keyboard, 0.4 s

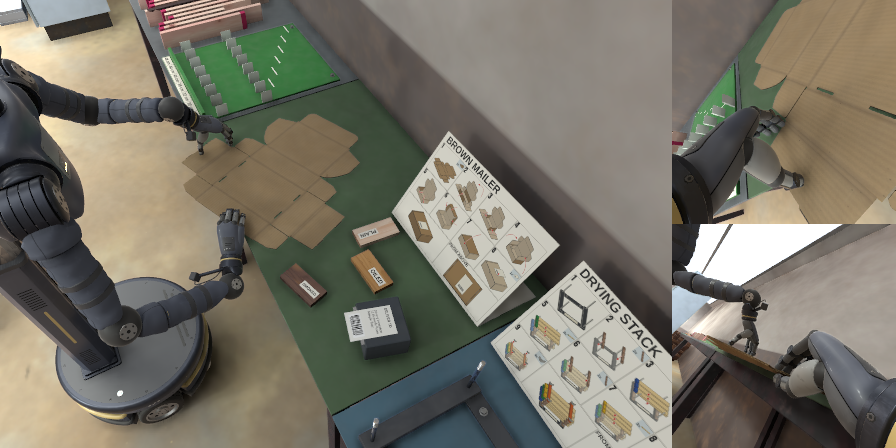R -322 1129 906, -6 31 95, -2 -95 30, 4, tips 15 36 124, 21 54 126, 4 55 125, -12 56 122, -28 56 109. L -404 1116 1195, -8 99 7, -87 -4 -50, 82, tips 15 1 125, 21 -98 125, 4 -95 125, -12 -97 122, -28 -97 106. Base. Camera 1933, 0 79 61, 100 0 0

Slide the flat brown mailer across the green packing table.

R> x3 thumb 2 16 -7 index 0 -8 -3 middle 0 -5 -2 ring 0 -6 -1 little 1 -4 0 L> a5 r20 w1 k5 e6 l5 x28 thumb 0 -14 0 index 0 13 0 middle 0 16 0 ring 0 15 0 little 0 12 3
